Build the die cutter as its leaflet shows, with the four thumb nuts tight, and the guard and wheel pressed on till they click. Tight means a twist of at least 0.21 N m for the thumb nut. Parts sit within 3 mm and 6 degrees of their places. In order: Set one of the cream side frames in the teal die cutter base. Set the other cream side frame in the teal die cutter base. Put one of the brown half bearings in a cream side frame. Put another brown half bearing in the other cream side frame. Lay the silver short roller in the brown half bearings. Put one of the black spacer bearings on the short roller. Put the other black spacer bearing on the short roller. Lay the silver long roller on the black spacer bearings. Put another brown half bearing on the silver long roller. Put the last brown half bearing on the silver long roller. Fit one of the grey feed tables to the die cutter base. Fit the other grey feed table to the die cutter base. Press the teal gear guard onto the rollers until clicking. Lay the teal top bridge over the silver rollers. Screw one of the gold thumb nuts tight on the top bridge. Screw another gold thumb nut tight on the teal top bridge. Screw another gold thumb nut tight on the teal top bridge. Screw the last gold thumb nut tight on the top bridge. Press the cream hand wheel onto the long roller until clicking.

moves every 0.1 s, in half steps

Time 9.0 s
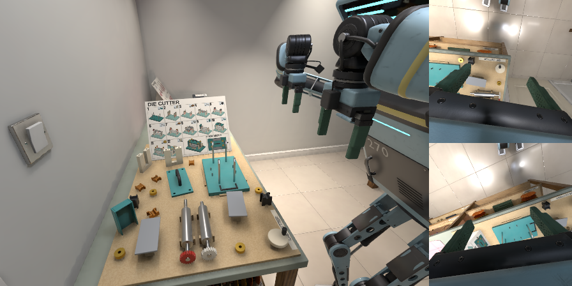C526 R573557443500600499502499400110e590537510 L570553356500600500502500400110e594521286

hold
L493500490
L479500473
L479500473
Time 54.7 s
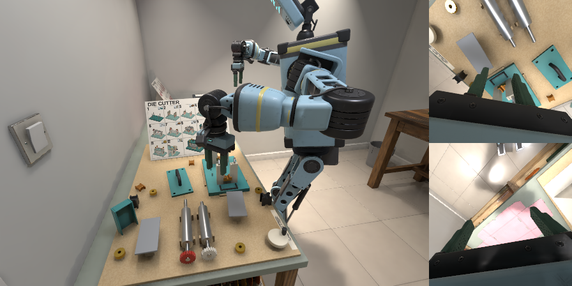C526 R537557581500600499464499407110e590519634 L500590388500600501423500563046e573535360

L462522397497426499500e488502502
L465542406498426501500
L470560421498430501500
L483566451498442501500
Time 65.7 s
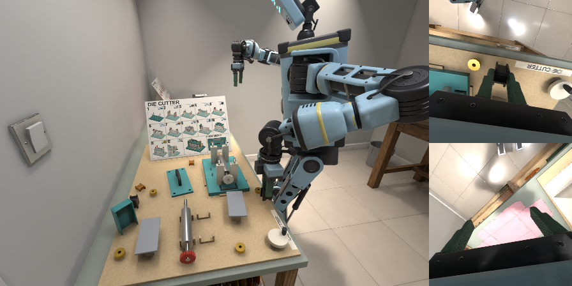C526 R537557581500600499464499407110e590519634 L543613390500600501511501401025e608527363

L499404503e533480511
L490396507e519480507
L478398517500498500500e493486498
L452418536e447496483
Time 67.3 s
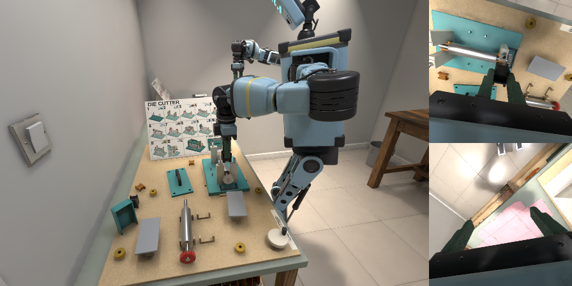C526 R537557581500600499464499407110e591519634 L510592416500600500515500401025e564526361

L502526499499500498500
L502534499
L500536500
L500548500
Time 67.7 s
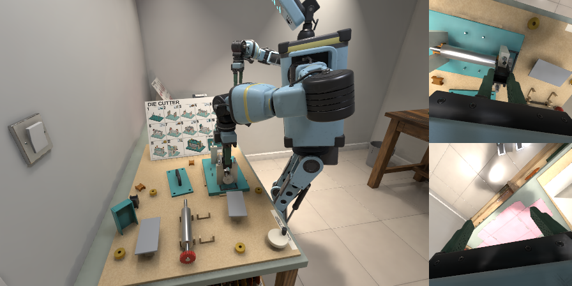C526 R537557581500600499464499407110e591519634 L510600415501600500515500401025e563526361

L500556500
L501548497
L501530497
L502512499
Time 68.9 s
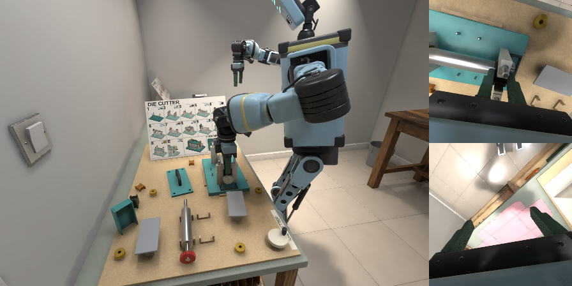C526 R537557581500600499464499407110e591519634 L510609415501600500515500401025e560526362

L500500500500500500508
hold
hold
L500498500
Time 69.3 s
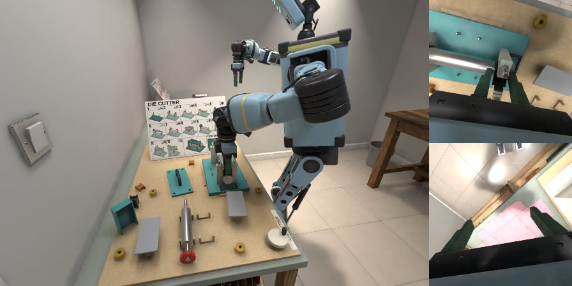C526 R537557581500600499464499407110e591519634 L510609415501600500515500401033e560526362

L500478500
L499452498
L500426500
L499410503
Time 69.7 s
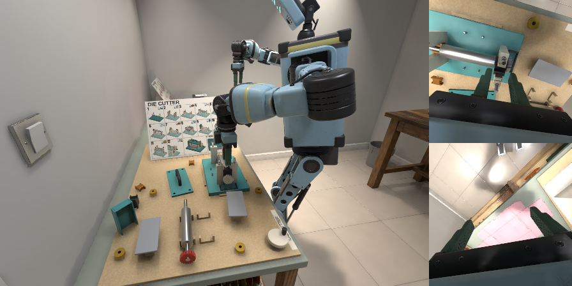C526 R537557581500600499464499407110e591519634 L510596415500600500515500401033e563525361

L501418502
L500438500
L500464500
hold
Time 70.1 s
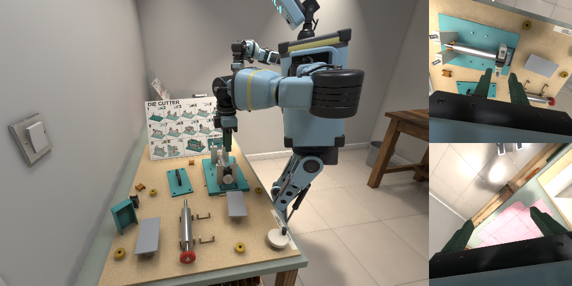C526 R537557581500600499464499407110e591519634 L510584415501600500515500401033e565524361

hold
hold
B499501499
B496503496
L499500498 B492506492
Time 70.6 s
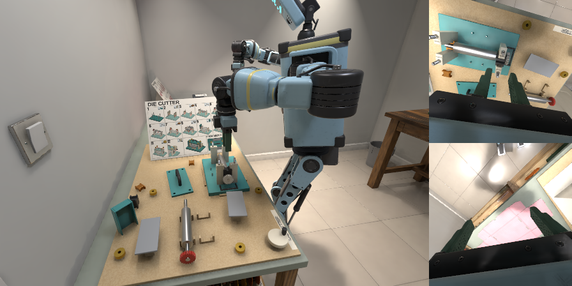C526 R538557581500600499464499407110e592519633 L510584415501600500515500401033e565524360

B487510487
B482514481
B478518476
B474522472
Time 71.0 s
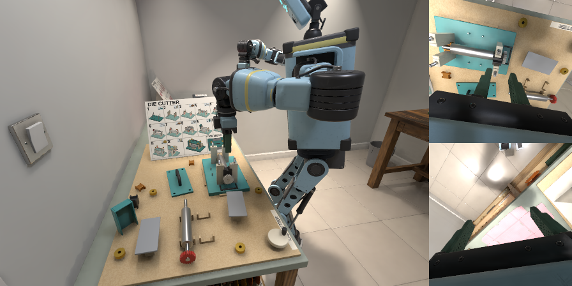C526 R545557578500600499460499408110e604519626 L510584413501600500510500401033e562524354

B470525468
B466527464
B463530461
B460533458
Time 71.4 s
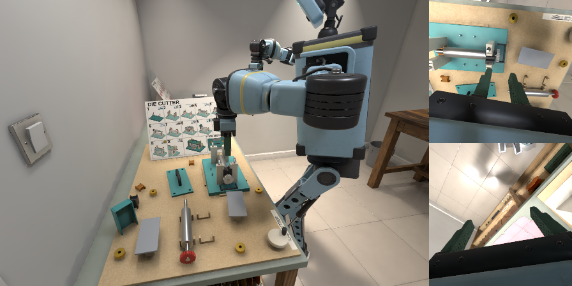C526 R565557566500600499449499414110e627519609 L510584407501600500498500400033e555524344

B458535455
B457536453
B455538452
B453540450
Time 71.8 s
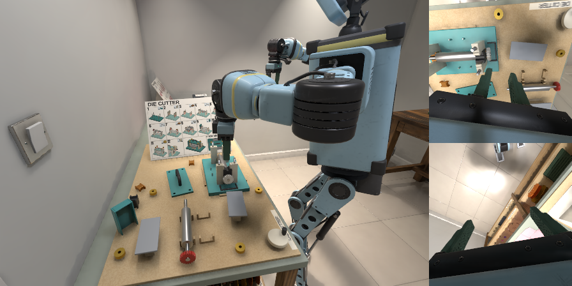C526 R586557549499600499437499422110e654519583 L510584400501600500484500401033e545524330

B453540449
B453540449
B453540449
B453539450
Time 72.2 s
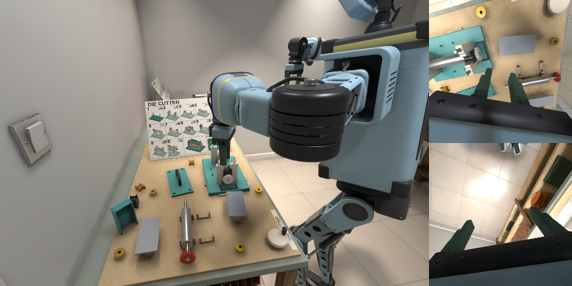C526 R607557527499600500426499433110e679519550 L507584392501600500469500405033e531524318

B455538451
B457536453
B458535455
B461533459
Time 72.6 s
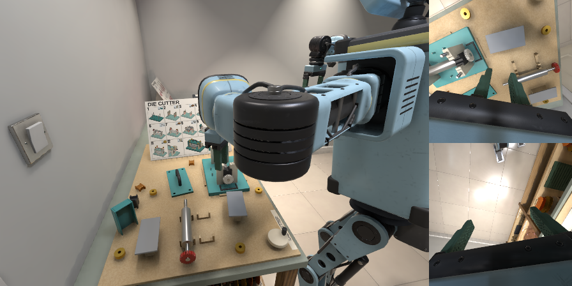C526 R623557504499600500417499445110e697519516 L504584385501600500455500411033e517524308

B464530462
B467527464
B470524468
B474521472
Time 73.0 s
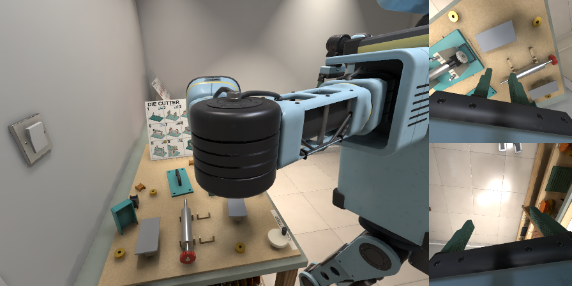C526 R632557485499600500411499454110e707519489 L501584380501600500445500416033e506524303

B478518477
B482514482
B487510487
B492506491
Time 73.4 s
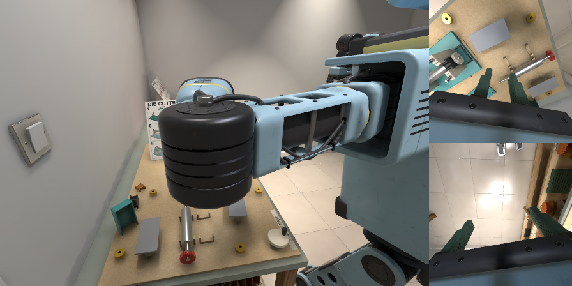C526 R636557475499600500409499459110e712519474 L499585377501600500441500419033e499524300

hold
hold
hold
hold
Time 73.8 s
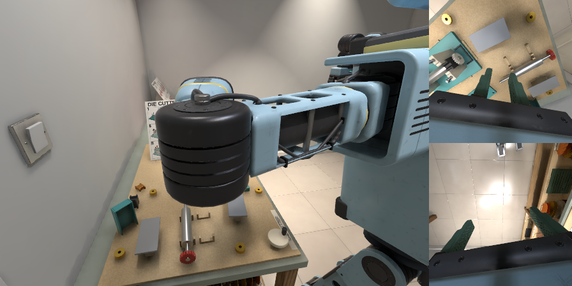C526 R637557474499600500408499460110e712519473 L499584378501600499440500420033e499524300

hold
L476508503500478500518
L450518509500452500500
L433524512500436500500
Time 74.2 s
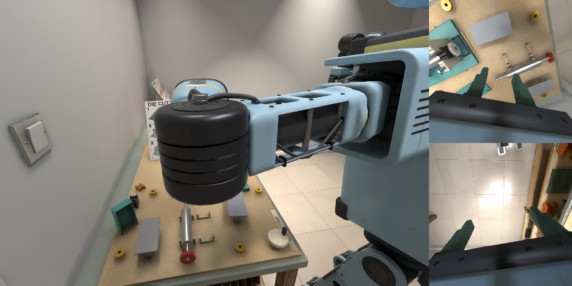C526 R637557474499600500408499460110e712519473 L496586378501600500450500413047e498524301

L424524513500428500500
L422526511501426502500
L420526512501424502500
L421528514501424502500
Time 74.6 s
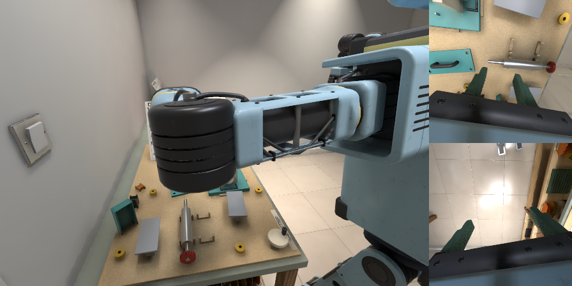C526 R637557474499600500408499460110e712519473 L477592381501600500510500401051e495525306

L421528514501424502500
L421526514501424502500
L421526514501424502500
L421526514501424502500
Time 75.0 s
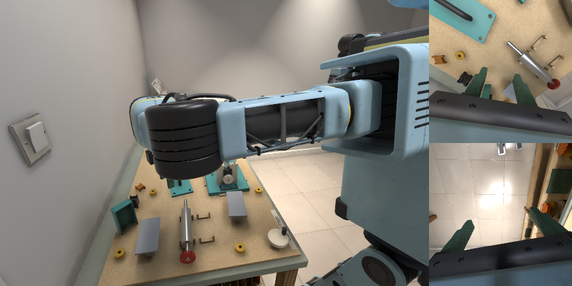C526 R637557474499600500408499460110e712519473 L459598384501600500564500423051e491527315

L420526512501426502500
L421526514501426502500
L421526514501424502500
L421526514501424502500e488514569
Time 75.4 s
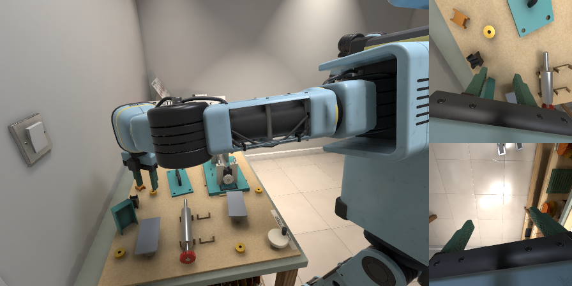C526 R637557474499600500408499460110e712519473 L444604387501600500593499464051e488531327

L423526513501426502500
L435520512501438502500
L452518508500454500500
L473508506501476502500
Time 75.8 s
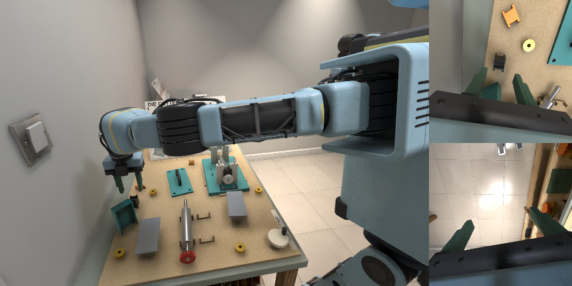C526 R637557474499600500408499460110e712519473 L427609390501600500598499519051e486535343

L490502503499492503500
hold
hold
hold
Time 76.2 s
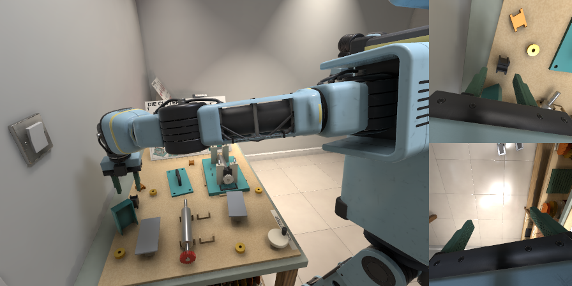C526 R637557474499600500408499460110e712519473 L426610390500600500597500522051e486536345

hold
hold
L499498503
hold
hold
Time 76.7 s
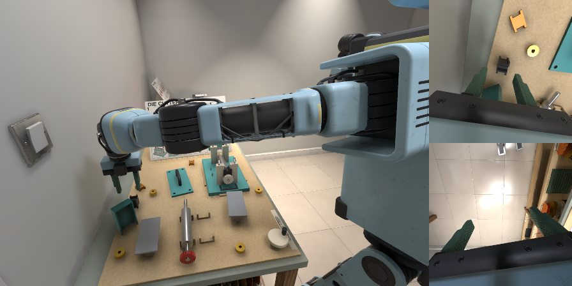C526 R637557474499600500408499460110e712519473 L426609390500600500597500522051e486536345

hold
L504526501502502499500
L509552503
L509556501
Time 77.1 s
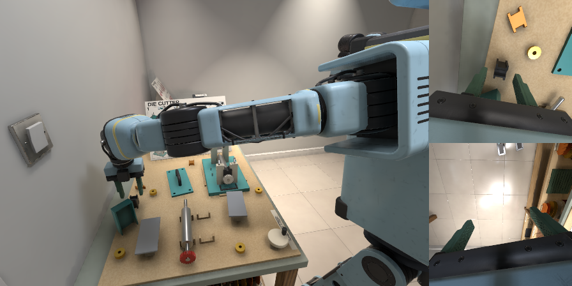C526 R637557474499600500408499460110e712519473 L427617391500600500598499521051e487538346

L502544499
L500526500
hold
hold
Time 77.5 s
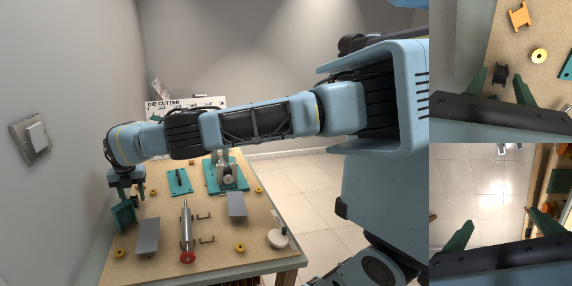C526 R637557474499600500408499460110e712519473 L427621391500600501598499522051e487541348

L500500500500500500461
hold
hold
hold
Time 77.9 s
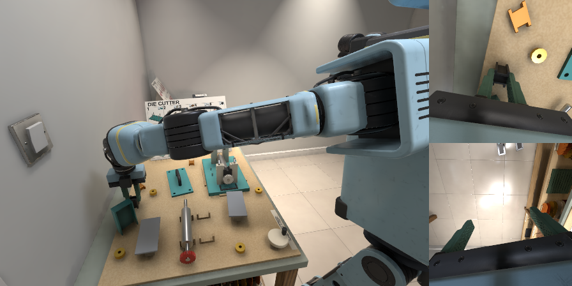C526 R637557474499600500408499460110e712519473 L427621391500600501598499522025e487541348

hold
hold
L500474500
L500444500
L502414499
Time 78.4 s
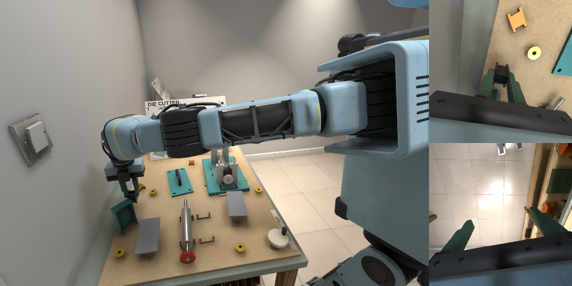C526 R637557474499600500408499460110e712519473 L427613391500600500598500521025e487538346

L504396501499502498500
L514390510499516498500e498456473
L531396526499534498500
L556422546500544500500
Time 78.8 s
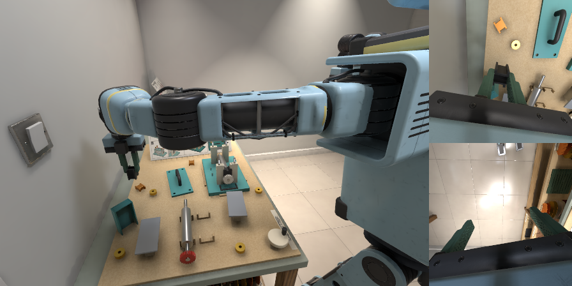C526 R637557474499600500408499460110e712519473 L432589395500600501600500504025e486530339

L578452562500550500500
L589480573499554498500
L593494576499554498500
L594500580500552500500
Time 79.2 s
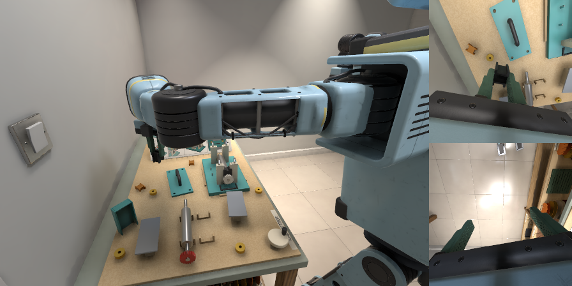C526 R637557474499600500408499460110e712519473 L449585408500600500595500469025e486528340

L593500578500552500500e499496536
L594502576499552498500e501494544
L595500577501554497500e501498552
L593500578502554499500e504500560
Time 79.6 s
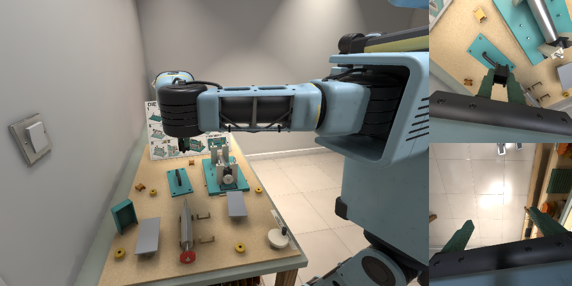C526 R637557474499600500408499460110e712519473 L473585428500600500571500430025e486528349

L593502576500552500500
L593498576500552500500
L594500576500552500500
L593502576500552500500
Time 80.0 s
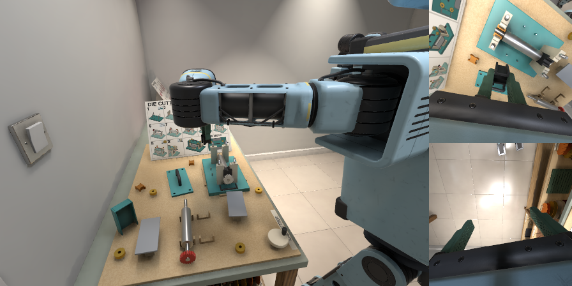C526 R637557474499600500408499460110e712519473 L494585445500600500537500407025e488529364

L587506572502550499500e523500575
L559524549502534499500e518504553
L531538526500518500500
L514530510
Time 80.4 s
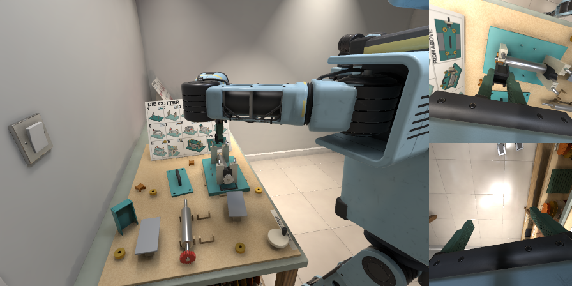C526 R637557474499600500408499460110e712519473 L506591454500600499515499401025e492530377

L503510503502502499500
L500500500
hold
L500502500
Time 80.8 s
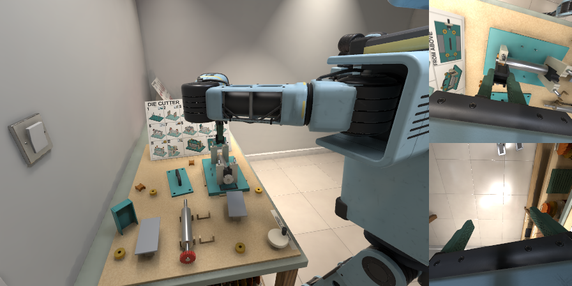C526 R637557474499600500408499460110e712519473 L506591454500600501515501401025e493531377

L497512499
L497524497
L497532497
L499536498
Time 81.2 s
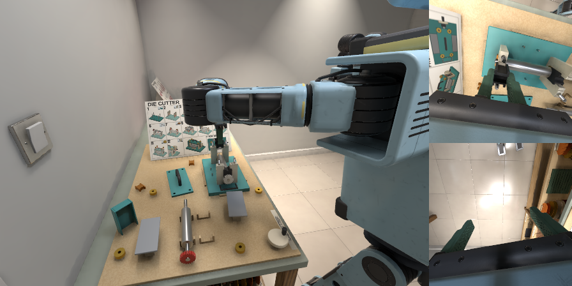C526 R637557474499600500408499460110e712519473 L505596454500600501515500401025e493533377

L500548500
L499556503
L500548500
L500530500
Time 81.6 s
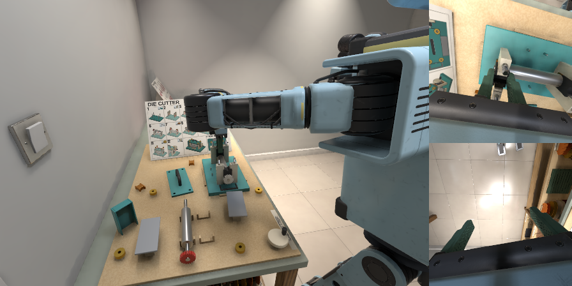C526 R637557474499600500408499460110e712519473 L505607454500600500515500401025e494538378

L500514500500500500500
hold
hold
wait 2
L500502500500500500514
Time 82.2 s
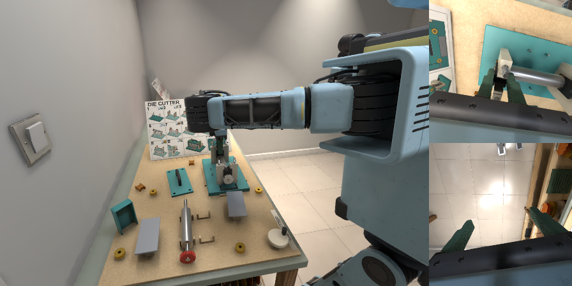C526 R637557474499600500408499460110e712519473 L505608454500600500515500401025e494539378

L500502500500500500508
hold
hold
L500480500
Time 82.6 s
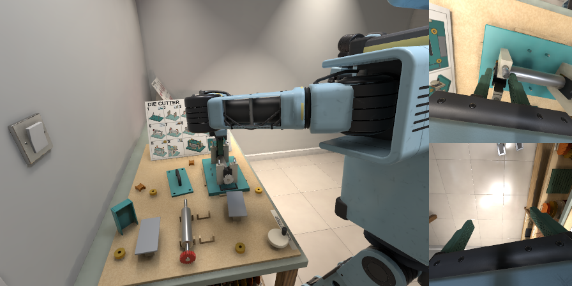C526 R637557474499600500408499460110e712519473 L505608454500600500515500401033e494539378

L500448500e495472497
L498418494500506500500e490458488
L494400481499518498500e487456477
L485420450499532498525
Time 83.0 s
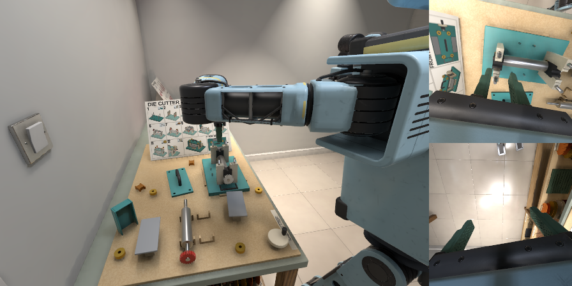C526 R637557474499600500408499460110e712519473 L504590451501600501505501400033e492531375

L474462414500542500500
L467498387498548501500
L465508379498550501500
L465508381500550500500
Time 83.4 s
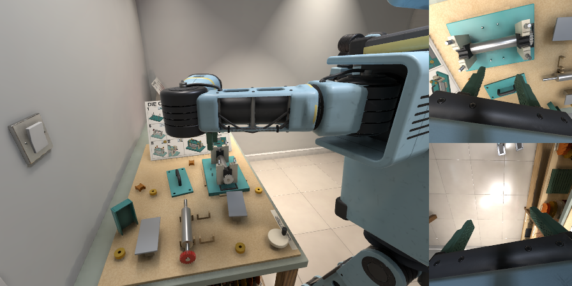C526 R637557474499600500408499460110e712519473 L497589426500600500469500405058e486529352

L465510381500552500500
L466510383497550499500
L465510381497550499500
L465510381498550501500
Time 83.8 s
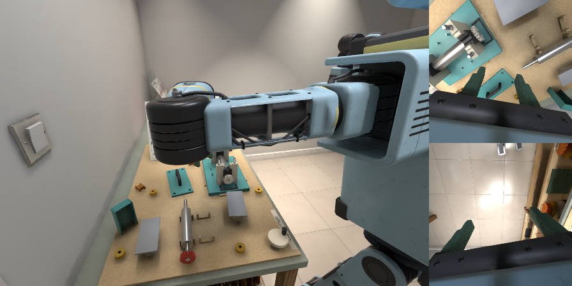C526 R637557474499600500408499460110e712519473 L490591403501600500439501421058e488528325

L466508383498550501500
L468508382498550501500
L467510380500550500500e552492398
L468524389500550500500e553496413
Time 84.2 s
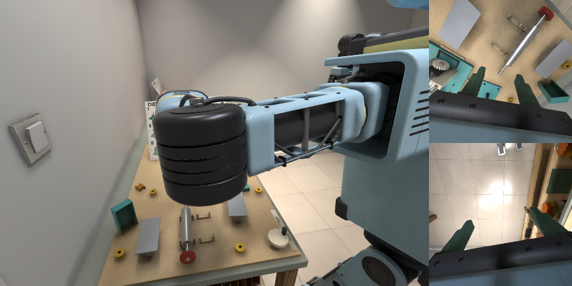C526 R637557474499600500408499460110e712519473 L482593374500600500411500454058e498526301

L471544400500550500500e546494433
L477558425498544501500e529494460
L488564460498536501500
L495550485498524501500
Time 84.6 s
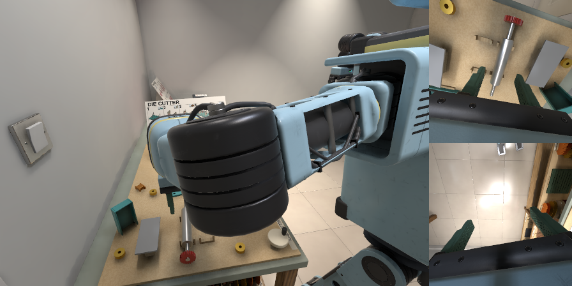C526 R637557474499600500408499460110e712519473 L478606360500600500402500483058e504525292

L499522496
hold
hold
L500500500
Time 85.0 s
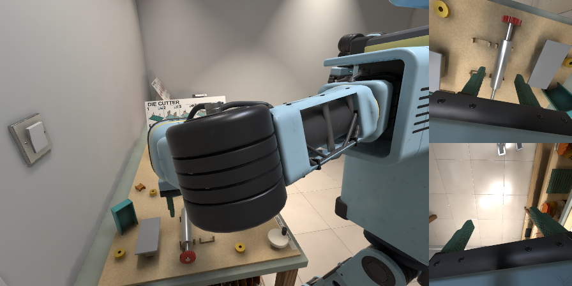C526 R637557474499600500408499460110e712519473 L478607360500600500401500485058e504525292

L499514503
L499536503502500499500
L499550503
L499552503
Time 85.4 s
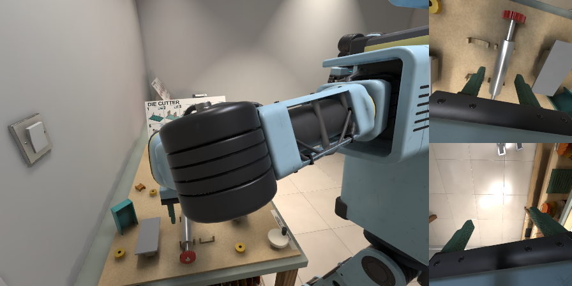C526 R637557474499600500408499460110e712519473 L477616361500600500401500485058e502525295

L501548502
L500542500
L500530500
L500514500
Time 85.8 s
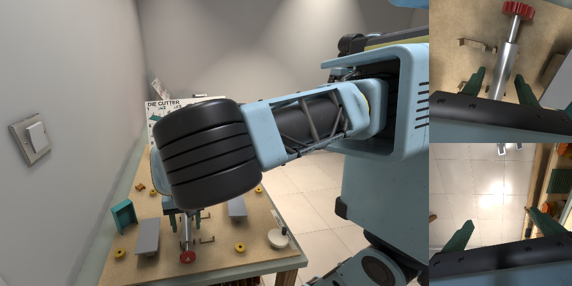C526 R637557474499600500408499460110e712519473 L477624361500600500401500485058e499526299

L500502500
hold
L500498500500500500461
L500500500
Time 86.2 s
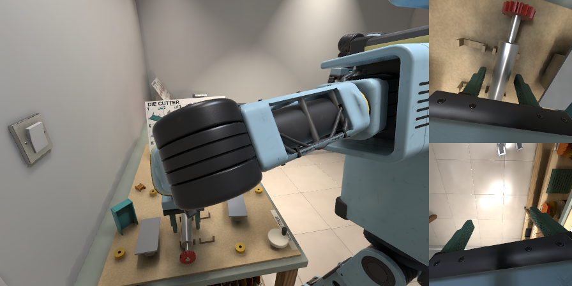C526 R637557474499600500408499460110e712519473 L477624361500600500401500485048e499526299

hold
hold
hold
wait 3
L500472500e510500484
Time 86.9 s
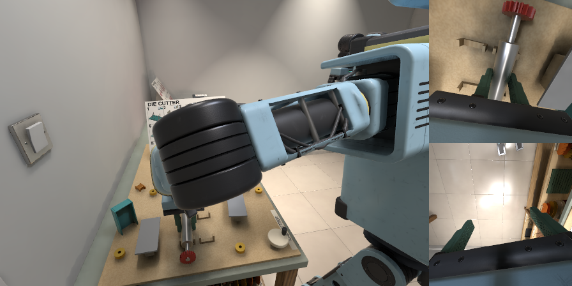C526 R637557474499600500408499460110e712519473 L478624361500600500401500485031e499526299

L500440500e520498471
L501410502e525492465
L503390501e525494467
L502376508e521496475
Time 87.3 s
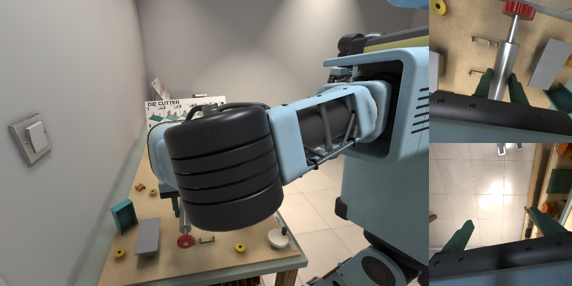C526 R637557474499600500408499460110e712519473 L477605361500600501401500485031e504525292

L507382517e508498491
L519402549e485502519
L531422580
L540458603
